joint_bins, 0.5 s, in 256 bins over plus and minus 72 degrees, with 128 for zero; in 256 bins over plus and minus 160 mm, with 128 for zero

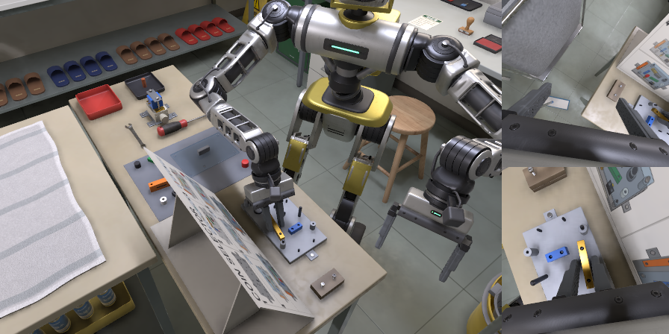R joints 62 21 -70 89 -120 75 9, 504 1 27, 24 32 -92, 80 -60 0, 21. L joints 69 55 -52 97 -114 87 28, 551 299 181, 47 -5 -88, -11 -99 0, 110. Torso joints 365. Base. Camera 1008 202 803, -61 -33 -73, -47 88 0

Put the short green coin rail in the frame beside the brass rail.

132 128 130 130 131 133 129 49 128 128 128 128 128 128 128 255 128 128 128 128
